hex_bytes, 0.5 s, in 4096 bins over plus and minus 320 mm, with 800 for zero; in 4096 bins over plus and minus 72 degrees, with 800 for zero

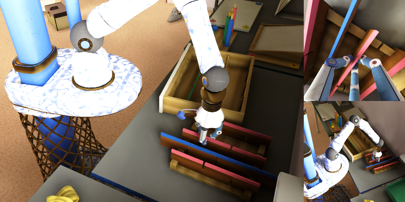R 179 735 668, 0 100 0, 47 0 88, 0, tips 0 -11 146, 6 4 145, -4 4 146. Base. Camera 791, 0 65 76, 100 0 0

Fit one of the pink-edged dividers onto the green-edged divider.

8037FD78D800800800C2A80080D7F77F37F97F280A7FB7EF800800800
